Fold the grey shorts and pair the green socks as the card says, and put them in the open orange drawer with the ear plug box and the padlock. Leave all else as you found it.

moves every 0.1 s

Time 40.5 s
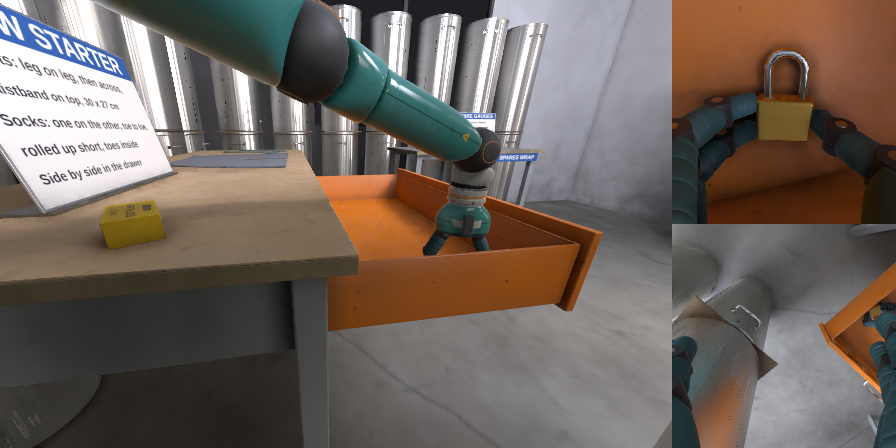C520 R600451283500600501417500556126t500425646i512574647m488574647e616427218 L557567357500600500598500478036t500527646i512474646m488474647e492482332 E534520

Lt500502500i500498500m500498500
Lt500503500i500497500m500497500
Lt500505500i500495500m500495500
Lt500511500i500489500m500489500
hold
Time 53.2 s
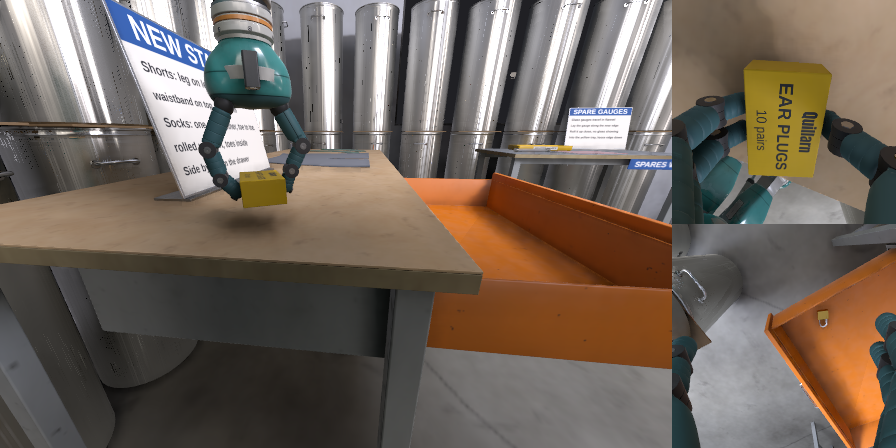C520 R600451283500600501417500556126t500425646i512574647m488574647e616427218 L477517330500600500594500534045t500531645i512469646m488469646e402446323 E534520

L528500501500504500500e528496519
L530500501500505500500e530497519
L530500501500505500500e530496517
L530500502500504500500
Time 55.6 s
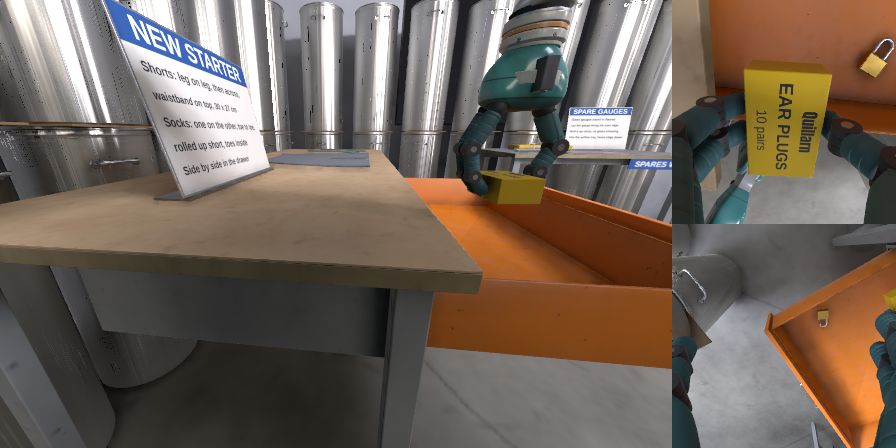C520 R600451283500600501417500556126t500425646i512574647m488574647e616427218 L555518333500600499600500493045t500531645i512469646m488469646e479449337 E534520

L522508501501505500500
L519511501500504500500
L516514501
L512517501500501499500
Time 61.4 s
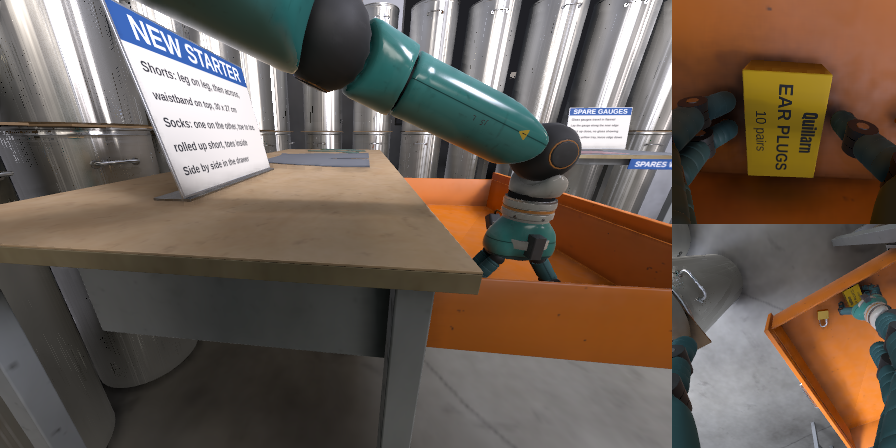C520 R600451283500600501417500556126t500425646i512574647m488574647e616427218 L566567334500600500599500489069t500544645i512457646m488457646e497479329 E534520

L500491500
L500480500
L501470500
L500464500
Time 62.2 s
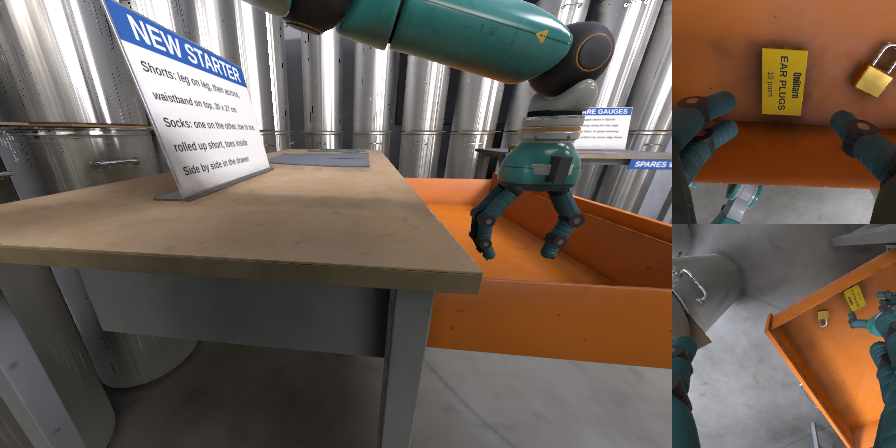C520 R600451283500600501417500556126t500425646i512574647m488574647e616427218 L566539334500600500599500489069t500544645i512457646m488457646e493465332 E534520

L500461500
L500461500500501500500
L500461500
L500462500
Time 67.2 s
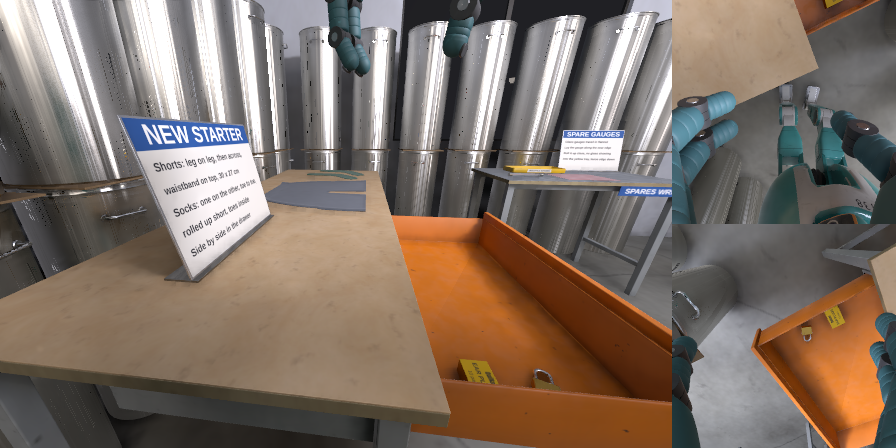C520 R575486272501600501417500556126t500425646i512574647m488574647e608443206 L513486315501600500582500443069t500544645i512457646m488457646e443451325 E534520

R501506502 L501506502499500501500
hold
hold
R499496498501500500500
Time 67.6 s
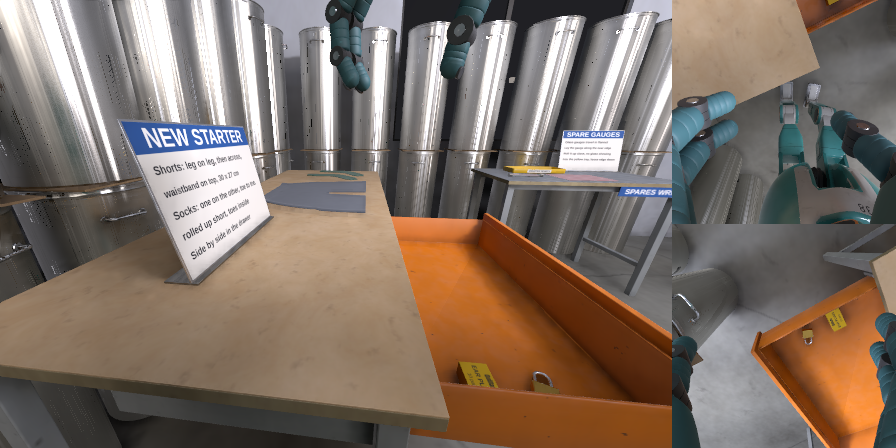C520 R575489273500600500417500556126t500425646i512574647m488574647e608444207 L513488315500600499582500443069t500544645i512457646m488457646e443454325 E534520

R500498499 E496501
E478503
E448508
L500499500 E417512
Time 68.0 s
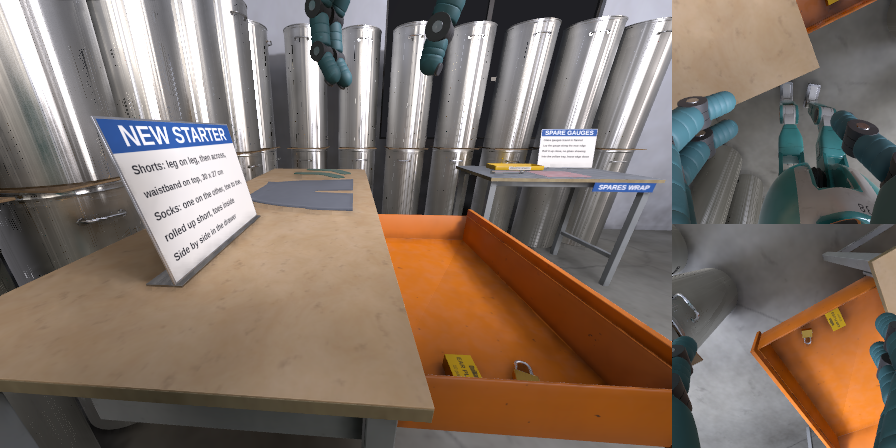C521 R571488279500600500413500549126t500425646i512574647m488574647e610444216 L506488316500600499587500450069t500544645i512457646m488457646e435453320 E530521

E397515
E395515
E414513
E447508
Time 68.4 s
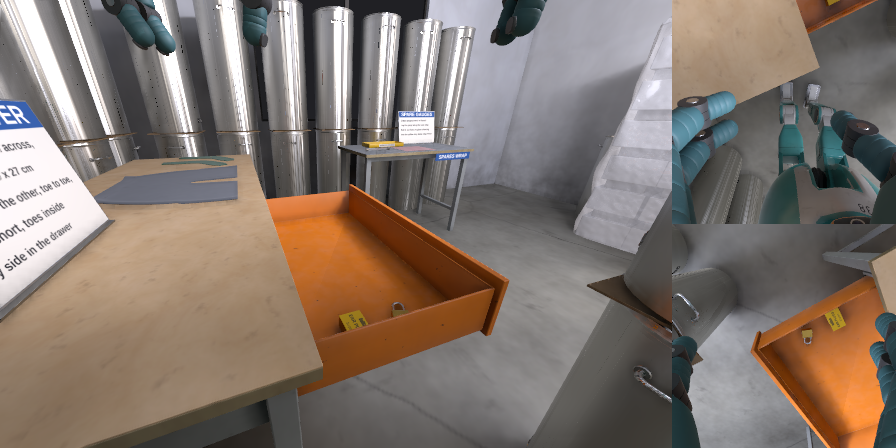C525 R544487304500600500400500508126t500425646i512574647m488574647e605443263 L469487311500600499600500491069t500544645i512457646m488457646e403452285 E505524

hold
hold
hold
hold
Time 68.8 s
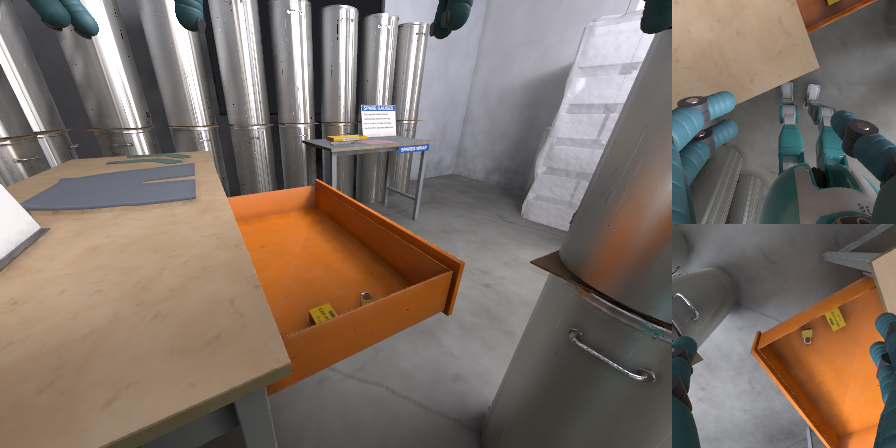C525 R537486308500600500400500500126t500425646i512574647m488574647e602442272 L462486308500600500600500500069t500544645i512457646m488457646e399452277 E500525

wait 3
B500499497
B500497491
B500495485
R501500500 B499493480
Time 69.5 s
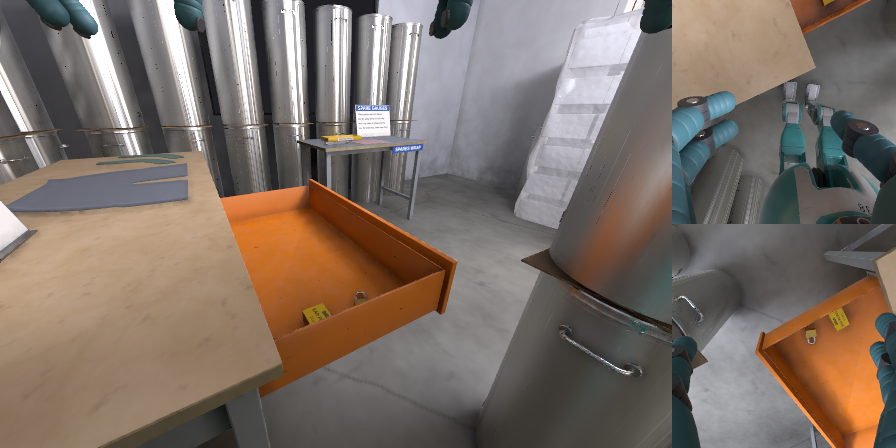C525 R537486308500600500400500500126t500425646i512574647m488574647e602442272 L462486308500600500600500500069t500544645i512457646m488457646e399452277 E500525

B499491474
B499489468
B499487463
B499486458
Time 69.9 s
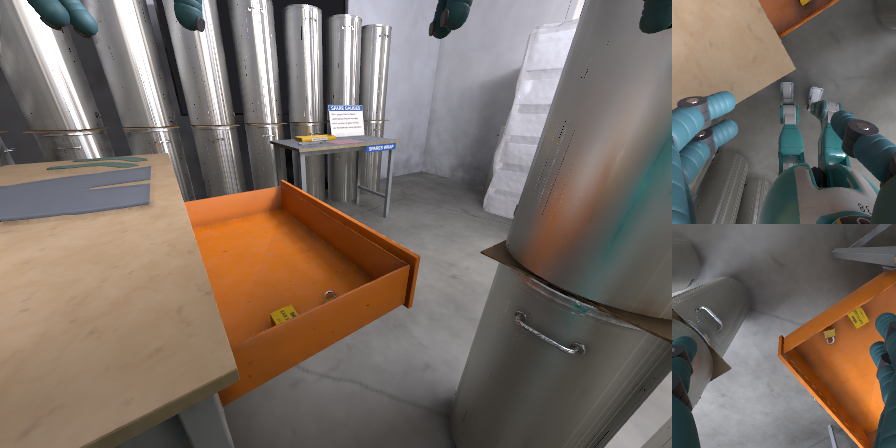C525 R537486308500600500400500500126t500425646i512574647m488574647e602442272 L462486308500600500600500500069t500544645i512457646m488457646e399452277 E500525

B499484453
B498482449
B498481443
B498480439
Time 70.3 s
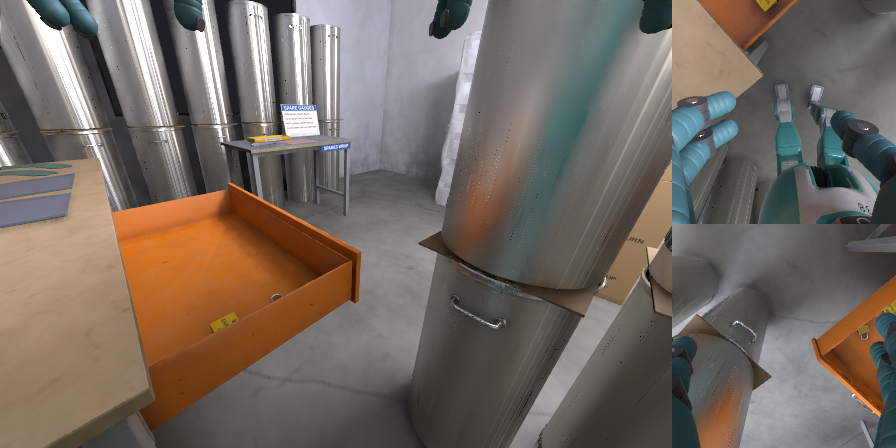C525 R537486308500600500400500500126t500425646i512574647m488574647e602442272 L462486308500600499600500500069t500544645i512457646m488457646e399452277 E500525

B497478435
B497477432
B497476429
B497475426
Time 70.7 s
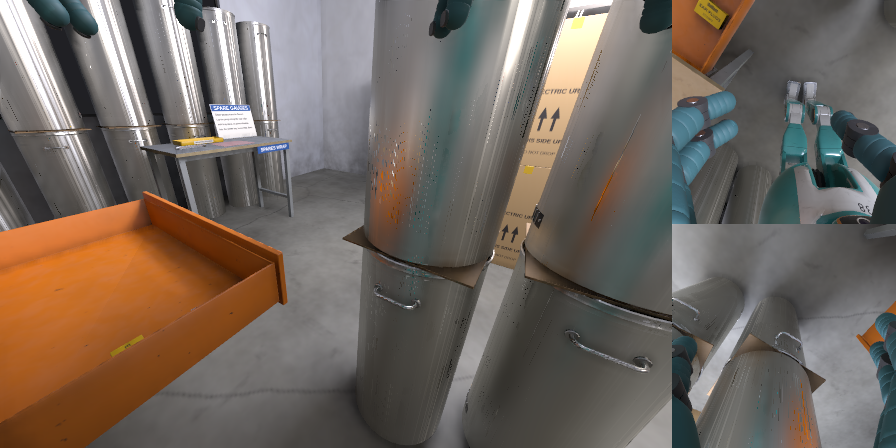C525 R537486308500600500400500500126t500425646i512574647m488574647e602442272 L462486308500600499600500500069t500544645i512457646m488457646e399452277 E500525

B497474424
B497473421
B496472419
B496472417
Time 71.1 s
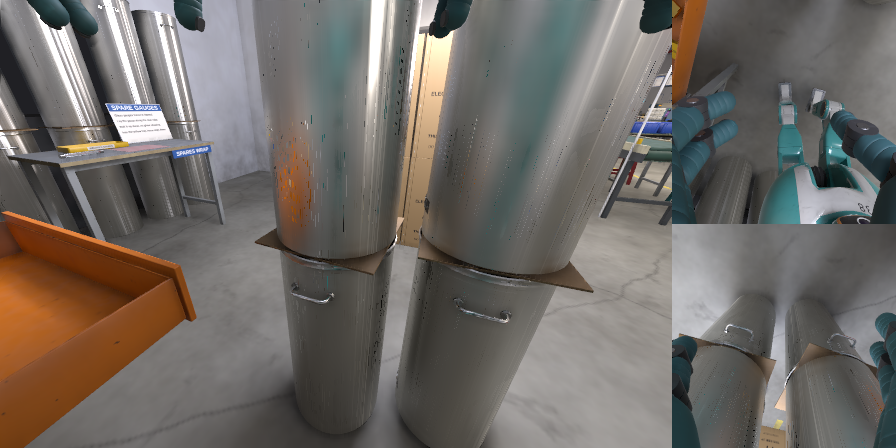C526 R537486308500600500400500500126t500425646i512574647m488574647e602442272 L462486308500600499600500500069t500544645i512457646m488457646e399452276 E500525

B496472416
B496471415
B497471415
B497471415
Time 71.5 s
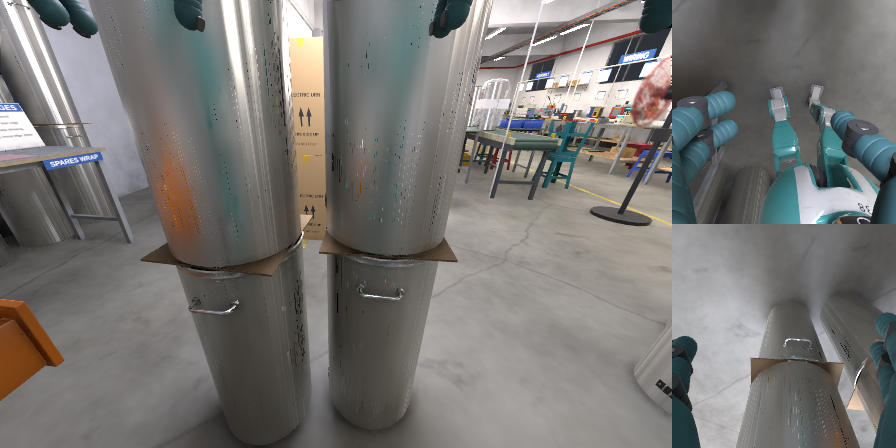C525 R537486308500600500400500500126t500425646i512574647m488574647e602442272 L462486308500600499600500500069t500544645i512457646m488457646e399452277 E500525

B496472416
B496472416
B496472418
B496472419
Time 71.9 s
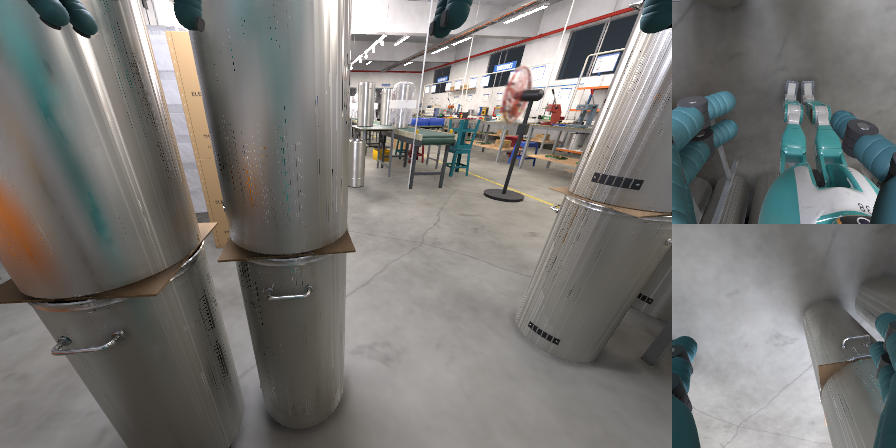C525 R537486308500600500400500500126t500425646i512574647m488574647e602442272 L462486308500600499600500500069t500544645i512457646m488457646e399452277 E500525

B497473421
B497475425
B497475427
B497476430
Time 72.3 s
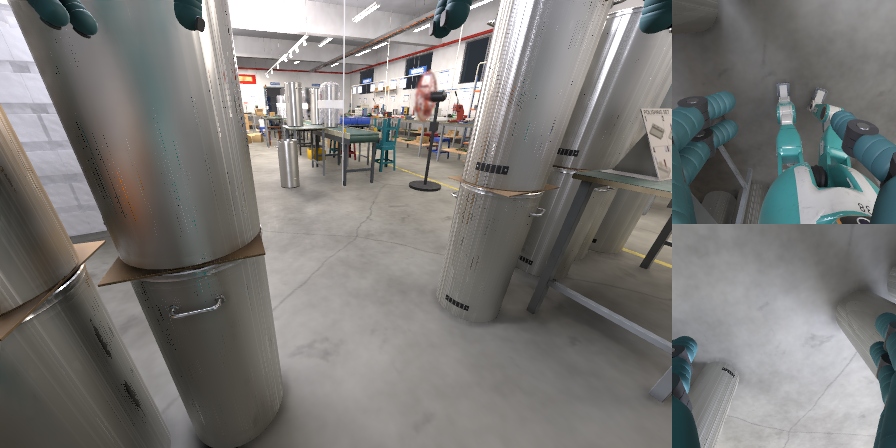C526 R537486308500600500400500500126t500425646i512574647m488574647e602442272 L462486308500600499600500500069t500544645i512457646m488457646e399452276 E500525

B497478434
B498479438
B498480441
B498482445
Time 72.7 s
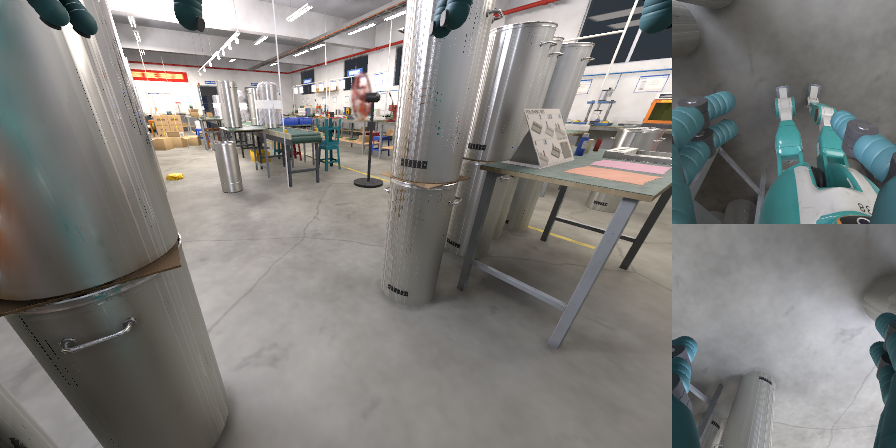C525 R537486308500600500400500500126t500425646i512574647m488574647e602442272 L462486308500600499600500500069t500544645i512457646m488457646e399452277 E500525

B498483450
B499485456
B499486460
B499488465
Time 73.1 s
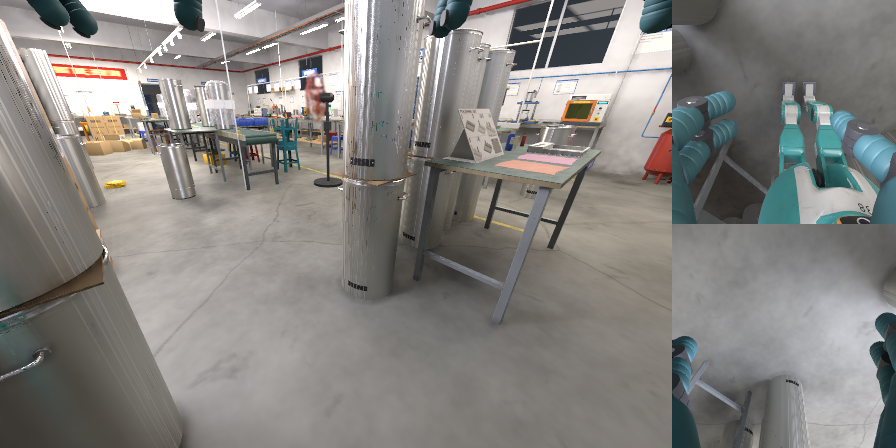C525 R537486308500600500400500500126t500425646i512574647m488574647e602442272 L462486308500600500600500500069t500544645i512457646m488457646e399452277 E500525

B499490471
B499492477
B500494482
B500496488
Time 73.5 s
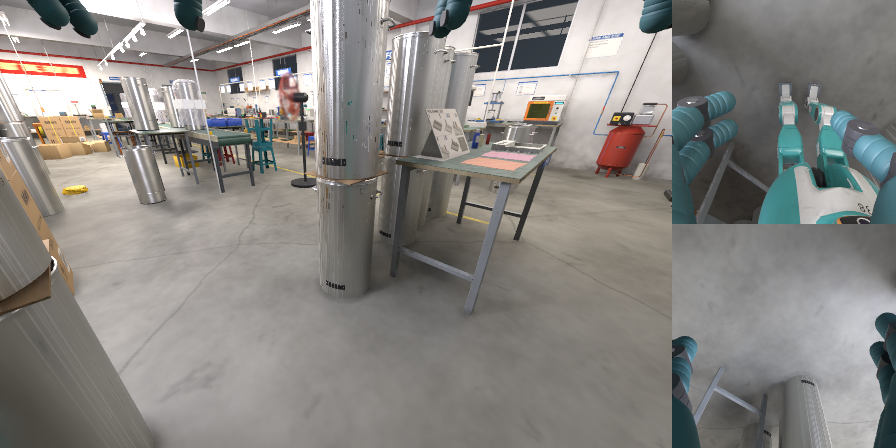C525 R537486308500600500400500500126t500425646i512574647m488574647e602442272 L462486308500600500600500500069t500544645i512457646m488457646e399452277 E500525

B500498494
hold
hold
hold
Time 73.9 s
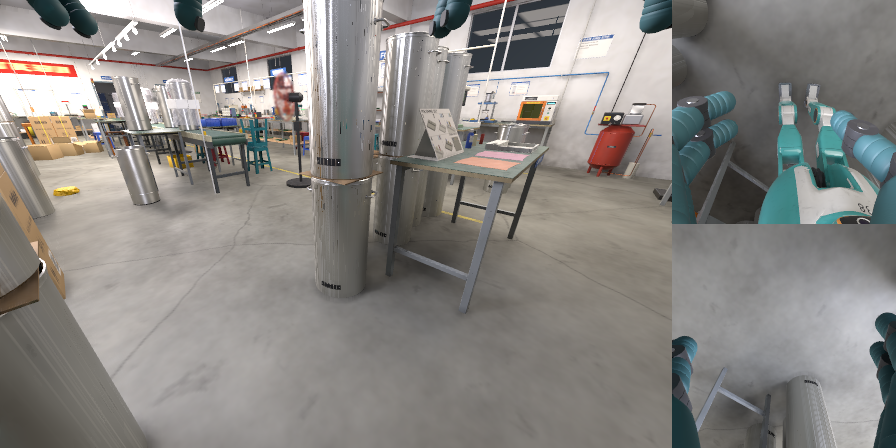C525 R537486308500600500400500500126t500425646i512574647m488574647e602442272 L462486308500600500600500500069t500544645i512457646m488457646e399452277 E500525

Le498488495
L501500500e498476491
Le498471488
L500500500e500472488
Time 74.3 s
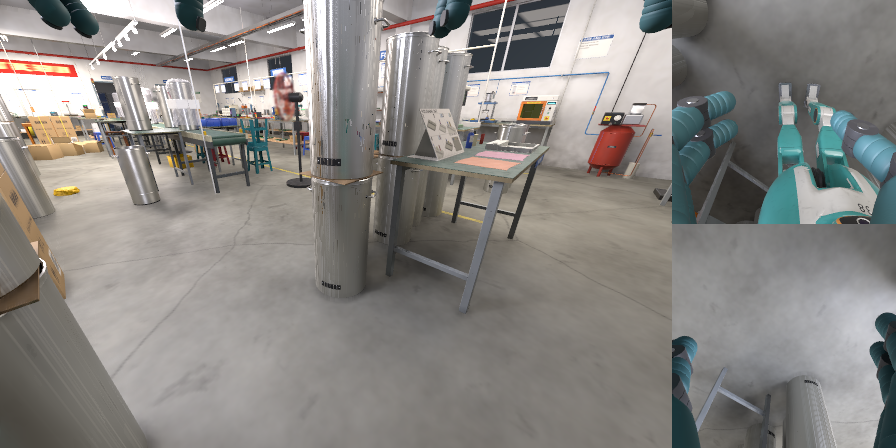C525 R537486308500600500400500500126t500425646i512574647m488574647e602442272 L462486308500600499600500500069t500544645i512457646m488457646e398443273 E500525

Le501473488
Le503475489
Le504476489
L501499500e506474488
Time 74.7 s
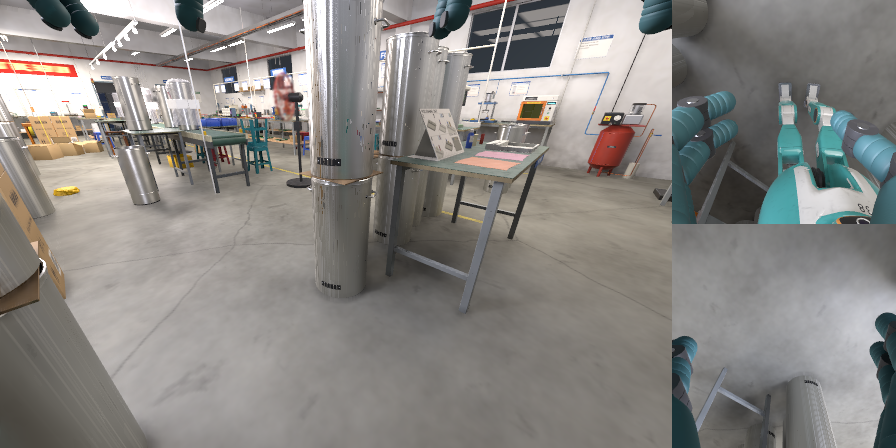C525 R537486308500600500400500500126t500425646i512574647m488574647e602442272 L462486308500600499600500500069t500544645i512457646m488457646e399432268 E500525

Le508474488
Le510476489
L500499500501501500500e511476488
Le511477488
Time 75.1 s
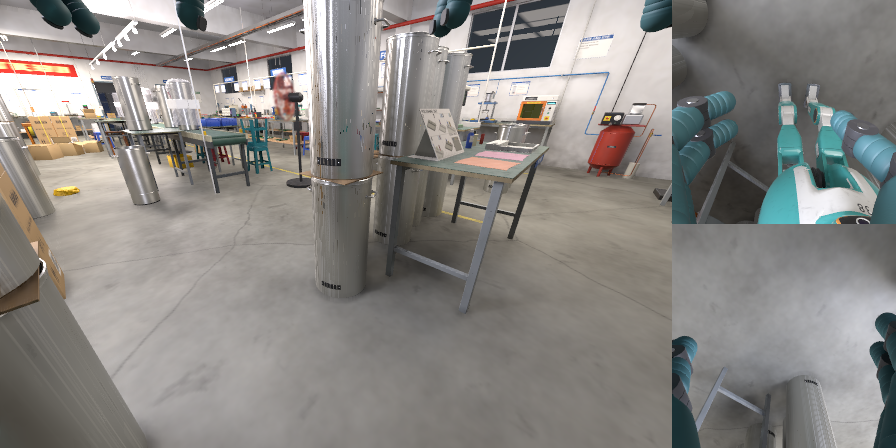C525 R537486308500600500400500500126t500425646i512574647m488574647e602442272 L462486308500600499600500500069t500544645i512457646m488457646e403421263 E500525

L501500500e512478488
Le514479489
Le517476487
Le519479489
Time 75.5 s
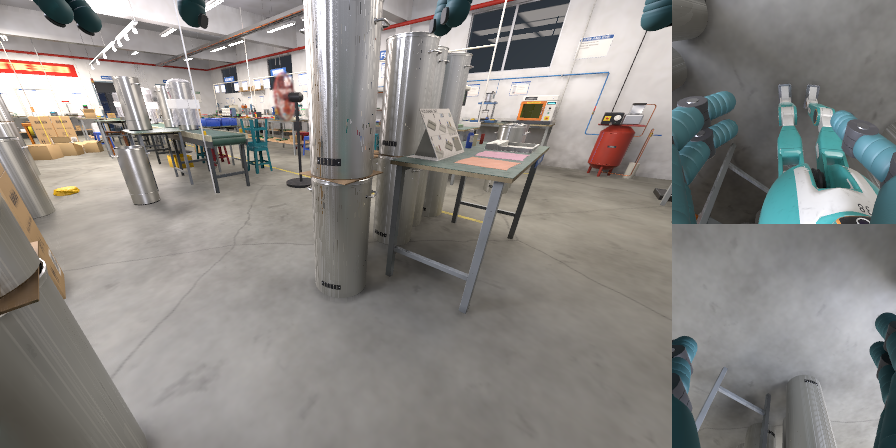C525 R537486308500600500400500500126t500425646i512574647m488574647e602442272 L462486308500600499600500500069t500544645i512457646m488457646e409412258 E500525

Re499498499 Le520480488
Le521482489
Le521485491
hold
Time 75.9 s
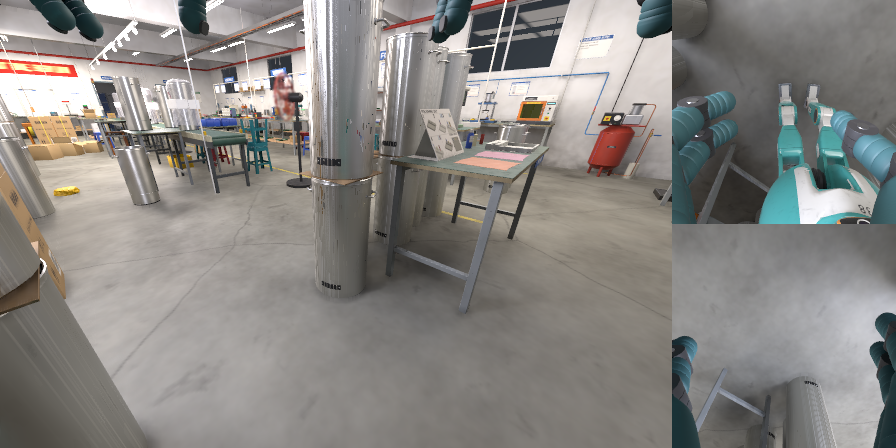C525 R537487308500600500400500500126t500425646i512574647m488574647e602442272 L462487308500600499600500500069t500544645i512457646m488457646e418404253 E500525

hold
hold
hold
hold
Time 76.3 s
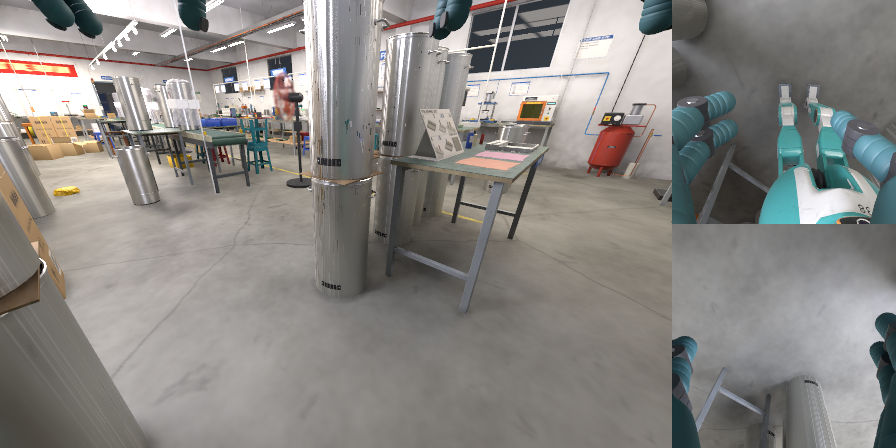C525 R537486308500600500400500500126t500425646i512574647m488574647e602442272 L462486308500600499600500500069t500544645i512457646m488457646e419403252 E500525

hold
Re499487495
Re499476489 L500500500
Re497473488
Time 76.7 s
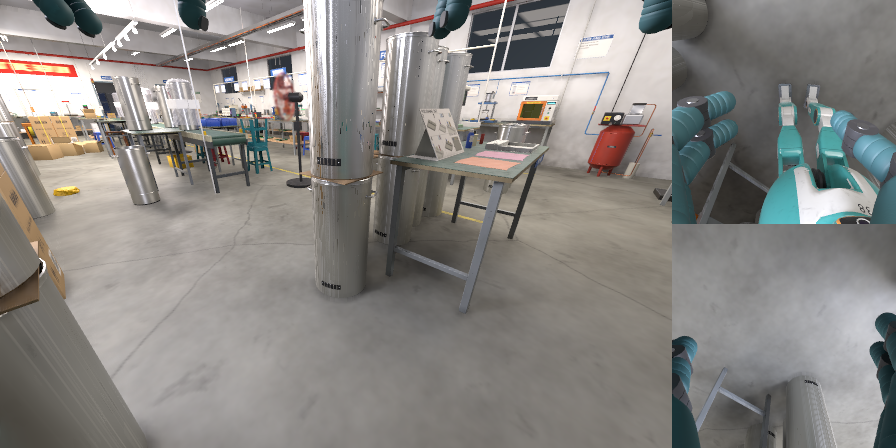C525 R537486308500600500400500500126t500425646i512574647m488574647e602437270 L462486308500600499600500500069t500544645i512457646m488457646e419403253 E500525

R500500500e495474488
R500501500e494475488
Re493475487
Re492477488
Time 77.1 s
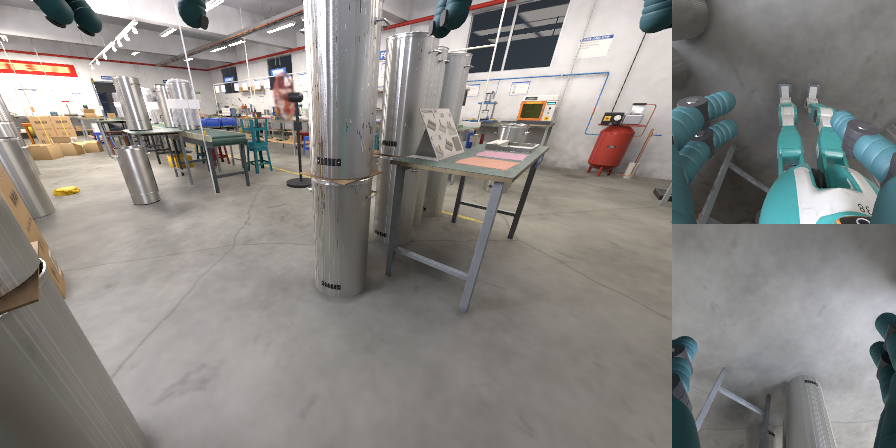C525 R537486308500600500400500500126t500425646i512574647m488574647e599426265 L462486308500600499600500500069t500544645i512457646m488457646e419403253 E500525

Re489476488
R500501499499500500500e487477489
Re486478489
R499500500e485478489
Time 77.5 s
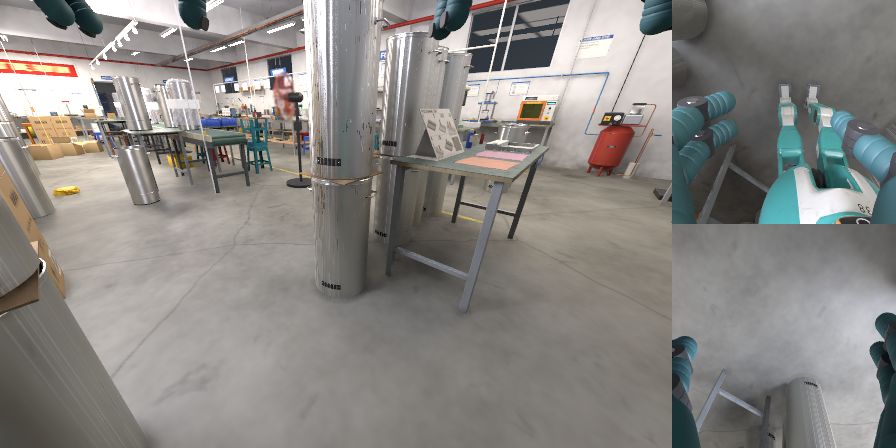C525 R537487308500600499400500500126t500425646i512574647m488574647e594416260 L462486308500600499600500500069t500544645i512457646m488457646e419403253 E500525

R499499500e484478488
Re482480488 Le500500500
Re479479487
Re478482489
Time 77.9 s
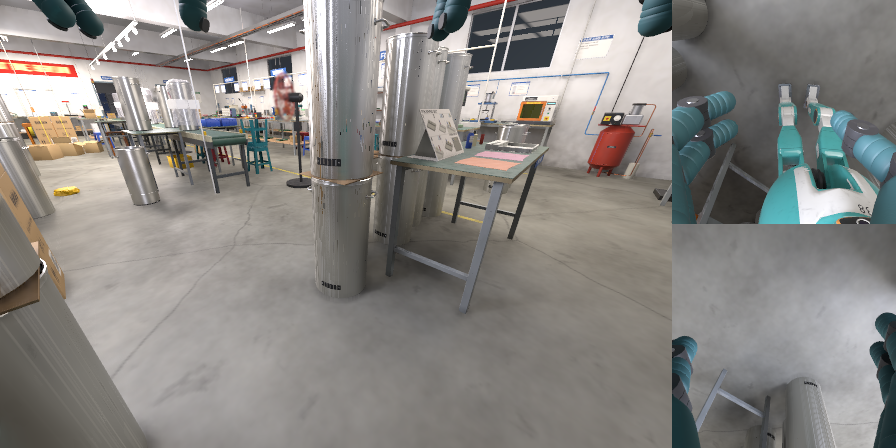C525 R537487308500600500400500500126t500425646i512574647m488574647e585407255 L462487308500600499600500500069t500544645i512457646m488457646e419403253 E500525

R499498500500500501500e479482487
Re480485489
R500501500500500500500
hold
